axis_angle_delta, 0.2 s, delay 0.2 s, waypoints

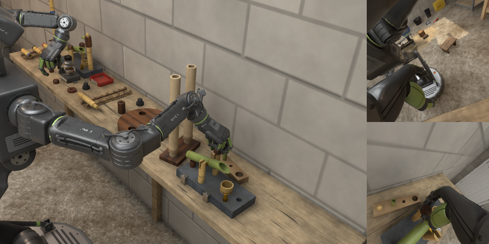R 560 -515 151, 14 6 -99, 49 -87 2, 25, tips 15 27 124, 24 66 125, 6 67 125, -10 42 56, -22 41 51. L 331 298 223, 11 12 -99, 99 8 12, 51, tips 15 -14 124, 23 -79 126, 6 -79 126, -9 -40 66, -21 -39 59. Base. Camera -307 -1266 971, 57 62 -53, 75 -66 4

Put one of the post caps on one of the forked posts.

right position: -0.2 0.1 -0.4; gripper: 1.0; thumb: 0.1 1.5 -0.4; index: -0.1 -0.8 -0.2; middle: 0.0 -0.8 -0.3; ring: 0.0 0.0 0.0; little: 0.0 0.0 0.0
left position: 0.0 0.0 0.0; rotation: 0.78 -0.63 0.07 0.4; gripper: 5.1; thumb: 0.0 0.0 0.0; index: 0.0 -0.1 0.0; middle: 0.0 0.0 0.0; ring: 0.0 0.0 0.0; little: 0.0 0.0 -0.1
base: 0.0 0.1 0.0
